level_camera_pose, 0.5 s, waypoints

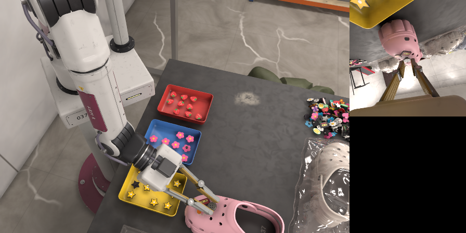R 74 707 239, 79 44 -42, 52 -12 85, 21. Camera 829, -1 82 58, 100 1 0
R519677310579544458552488585021

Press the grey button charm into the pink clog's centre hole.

R519677309580544459551487585001
